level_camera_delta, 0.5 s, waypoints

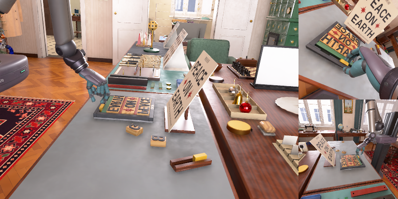R -193 374 937, 0 100 1, 100 0 -6, 22, tips 15 29 125, 24 67 126, 6 66 126, -10 40 66, -21 39 59. Base. Camera 434, 2 36 93, 100 -5 0

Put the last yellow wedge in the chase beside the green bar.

R515484487501506500503t500497500i500500499m500500499r500500500l499500500 B500500500
